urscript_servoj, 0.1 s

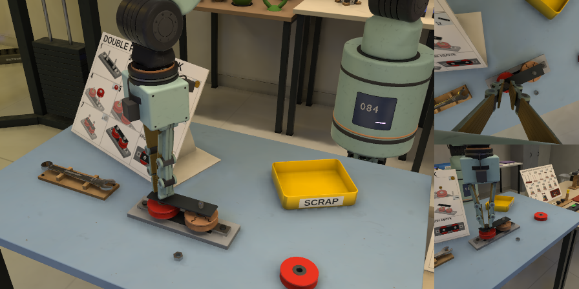R joints 21 52 77 0 50 11, 898 -340 90, 0 0 -100, 53 85 0, 16. Torso joints 152. Camera 1529 75 635, -78 -36 -52, -42 91 0
servoj([0.3741, 0.9112, 1.3497, 0.0021, 0.8807, 0.1877])
rq_move(232)
set_torso([0.152])

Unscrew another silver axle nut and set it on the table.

servoj([0.3741, 0.9112, 1.3496, 0.0020, 0.8808, 0.1703])
rq_move(242)
